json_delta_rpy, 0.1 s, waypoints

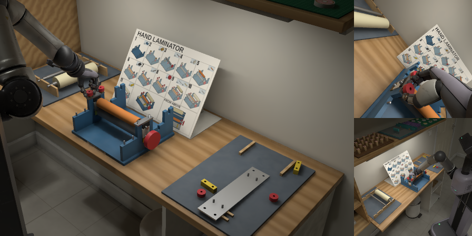R 394 -365 1003, 0 -1 -100, 50 -87 0, 19, tips 12 23 104, 20 55 105, 5 55 105, -9 37 47. Base. Camera -1004 -232 1779, 80 -27 -54, -30 -95 2

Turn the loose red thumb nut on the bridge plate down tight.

{"arm": {"position": {"x": 0.3, "y": -0.5, "z": -0.3}, "rotation": {"roll": 0.1, "pitch": 0.0, "yaw": 3.0}, "grip": 0.06, "thumb": {"thumb_x": 1.0, "thumb_y": 3.9, "thumb_z": -1.0}, "index": {"index_x": -0.1, "index_y": -1.8, "index_z": -0.9}, "middle": {"middle_x": 0.0, "middle_y": -0.9, "middle_z": -0.9}, "ring": {"ring_x": 0.5, "ring_y": -0.4, "ring_z": 0.0}}, "base": {"forward": 0.1, "left": 0.3, "turn_left": 0.0}}
